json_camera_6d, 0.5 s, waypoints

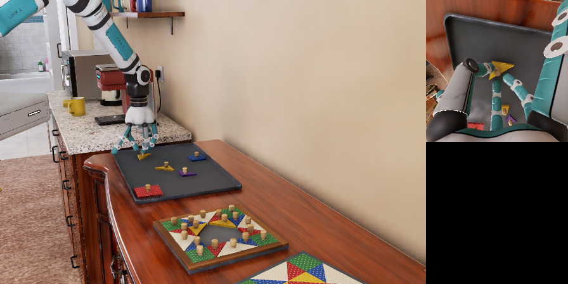R -249 19 1594, 1 96 27, 90 11 -41, 25, tips 0 -21 146, 113 -37 129, 12 16 147, -13 17 147, -109 -36 133. Camera 499, -1 -96 -28
{"arm": {"position": [-0.249, 0.019, 1.594], "rotation": [0.427, -0.253, 0.868, 0.904, 0.107, -0.413], "gripper": 0.025, "thumb": [0.000, -0.021, 0.146], "index": [0.113, -0.037, 0.129], "middle": [0.012, 0.016, 0.147], "ring": [-0.013, 0.017, 0.147], "little": [-0.109, -0.036, 0.133]}}

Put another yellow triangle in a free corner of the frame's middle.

{"arm": {"position": [-0.249, 0.031, 1.598], "rotation": [0.427, -0.255, 0.868, 0.904, 0.107, -0.414], "gripper": 0.009, "thumb": [0.000, -0.013, 0.147], "index": [0.113, -0.037, 0.129], "middle": [0.006, 0.008, 0.147], "ring": [-0.007, 0.010, 0.147], "little": [-0.113, -0.037, 0.129]}}
